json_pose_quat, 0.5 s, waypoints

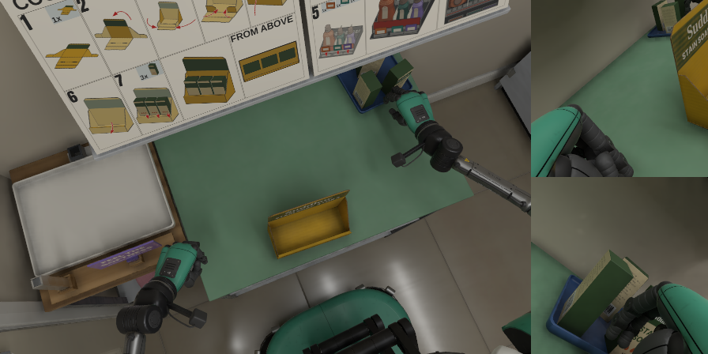R 632 -330 46, 50 -4 -86, 86 -5 50, 14, tips 15 32 124, 23 62 125, 6 61 125, -10 40 66, -22 39 59. L 459 260 120, -4 -30 -95, -83 55 -14, 0, tips 21 -44 80, 18 -47 124, 6 -44 74, -10 -40 66, -23 -39 60. Base. Camera 327 168 1134, 24 -11 -97, -42 -91 0
{"right": {"position": [0.632, -0.330, 0.046], "rotation": [0.193, 0.704, 0.661, 0.174], "gripper": 0.014, "thumb": [0.015, 0.032, 0.124], "index": [0.023, 0.062, 0.125], "middle": [0.006, 0.061, 0.125], "ring": [-0.010, 0.040, 0.066], "little": [-0.022, 0.039, 0.059]}, "left": {"position": [0.459, 0.260, 0.120], "rotation": [0.086, 0.459, -0.875, 0.124], "gripper": 0.000, "thumb": [0.021, -0.044, 0.080], "index": [0.018, -0.047, 0.124], "middle": [0.006, -0.044, 0.074], "ring": [-0.010, -0.040, 0.066], "little": [-0.023, -0.039, 0.060]}, "base": [0.000, 0.000, 0.000]}

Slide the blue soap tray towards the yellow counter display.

{"right": {"position": [0.656, -0.327, 0.021], "thumb": [0.015, 0.033, 0.124], "index": [0.023, 0.061, 0.125], "little": [-0.021, 0.039, 0.059]}, "left": {"thumb": [0.021, -0.044, 0.081], "index": [0.017, -0.046, 0.124], "middle": [0.006, -0.043, 0.074], "little": [-0.023, -0.038, 0.060]}}
